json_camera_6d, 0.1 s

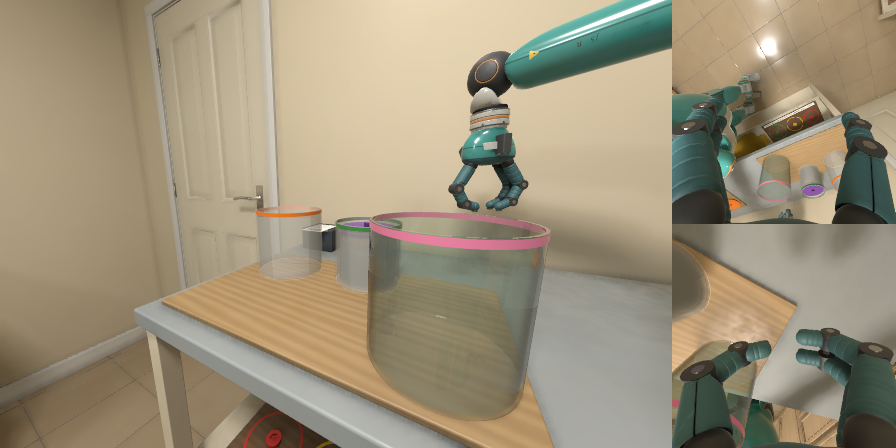R 287 -26 432, 7 98 18, 100 -8 4, 24, tips 0 -21 130, 12 20 131, -12 20 131. L -380 -178 -50, 0 98 18, -51 -16 85, 126, tips 0 75 145, 12 -74 147, -12 -74 147. Base. Head -35 10. Camera 1086, 0 -98 -18
{"right": {"position": [0.287, -0.026, 0.432], "rotation": [-0.057, -0.174, 0.983, 0.996, -0.080, 0.043], "gripper": 0.024, "thumb": [0.000, -0.021, 0.130], "index": [0.012, 0.020, 0.131], "middle": [-0.012, 0.020, 0.131]}, "left": {"position": [-0.380, -0.178, -0.050], "rotation": [-0.863, 0.091, -0.497, -0.506, -0.156, 0.849], "gripper": 0.126, "thumb": [0.000, 0.075, 0.145], "index": [0.012, -0.074, 0.147], "middle": [-0.012, -0.074, 0.147]}, "base": [0.000, 0.000, 0.000], "head": [-0.611, 0.176]}

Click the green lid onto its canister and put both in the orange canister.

{"right": {"position": [0.351, -0.016, 0.417], "rotation": [-0.050, -0.167, 0.985, 0.996, -0.080, 0.037], "gripper": 0.024, "thumb": [0.000, -0.022, 0.130], "index": [0.012, 0.020, 0.131], "middle": [-0.012, 0.020, 0.131]}, "left": {"position": [-0.380, -0.179, -0.050], "rotation": [-0.863, 0.090, -0.498, -0.506, -0.156, 0.849], "gripper": 0.126, "thumb": [0.000, 0.075, 0.145], "index": [0.012, -0.074, 0.147], "middle": [-0.012, -0.074, 0.147]}, "base": [0.000, 0.000, 0.000], "head": [-0.611, 0.176]}
